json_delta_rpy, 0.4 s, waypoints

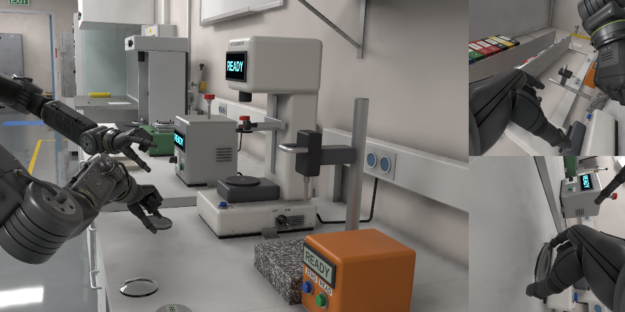R 508 33 38, 60 -11 -79, 32 94 11, 45, tips 13 0 104, 13 79 106, 5 37 57, -8 35 51, -18 34 46. L 513 137 171, 70 -52 -50, -5 65 -75, 61, tips 13 10 103, 13 -89 104, 5 -37 63, -8 -34 55, -18 -33 50. Camera 325 -1039 408, 32 93 -19, 95 -32 3

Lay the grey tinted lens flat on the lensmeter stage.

{"right": {"position": {"x": 0.7, "y": -2.8, "z": 13.8}, "rotation": {"roll": 14.5, "pitch": 11.7, "yaw": -3.7}, "grip": 0.37, "thumb": {"thumb_x": -0.3, "thumb_y": 5.1, "thumb_z": 0.2}, "index": {"index_x": 0.1, "index_y": -5.1, "index_z": 0.8}, "middle": {"middle_x": 0.0, "middle_y": 0.0, "middle_z": 0.5}, "ring": {"ring_x": -0.2, "ring_y": -0.5, "ring_z": 0.6}, "little": {"little_x": 0.3, "little_y": 0.0, "little_z": -0.1}}, "left": {"rotation": {"roll": 0.1, "pitch": 0.0, "yaw": 0.0}, "thumb": {"thumb_x": 0.0, "thumb_y": 0.1, "thumb_z": 0.0}, "index": {"index_x": 0.0, "index_y": -0.2, "index_z": 0.6}, "ring": {"ring_x": -0.1, "ring_y": 0.1, "ring_z": -0.2}, "little": {"little_x": 0.2, "little_y": 0.0, "little_z": 0.1}}}
